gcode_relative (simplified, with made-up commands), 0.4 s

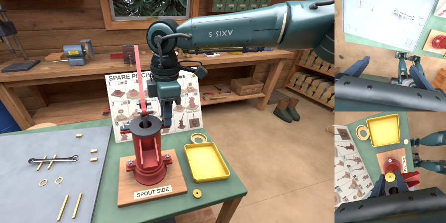R 458 -83 246, 0 -1 -100, -100 -2 0, 29. L 346 388 397, 0 0 -100, 0 -100 0, 110. Base. Head -11 34. Camera 116 -17 506, 81 -16 -57, -20 -98 0

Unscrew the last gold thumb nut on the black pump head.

T1 G91 G1 X0.0 Y0.0 Z0.0 A0.0 B0.0 C5.9 S21.2
